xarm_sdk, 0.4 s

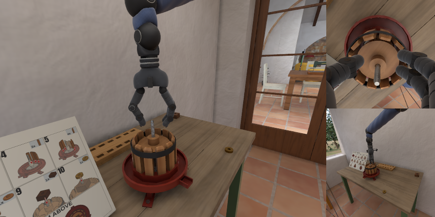R 615 -326 215, -1 0 -100, -95 -32 1, 57, tips 0 -40 177, 15 38 178, -15 39 178. Base. Camera 427 132 418, 30 -90 -31, -95 -30 -5
arm.set_servo_cartesian([615.2, -326.5, 214.8, 179.6, 0.1, -71.3])
arm.set_gripper_position(315)
arm.move_thumb(0.0, -40.5, 176.7)
arm.move_index(15.2, 38.1, 177.9)
arm.move_middle(-15.2, 39.0, 178.5)
base.move(0.0, 0.0, 0.0)

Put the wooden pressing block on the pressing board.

arm.set_servo_cartesian([627.8, -445.6, 187.2, 179.4, -0.1, -79.0])
arm.set_gripper_position(343)
arm.move_thumb(0.0, -42.9, 176.6)
arm.move_index(15.2, 41.1, 177.8)
arm.move_middle(-15.2, 41.7, 178.3)
base.move(0.0, 0.1, 0.0)
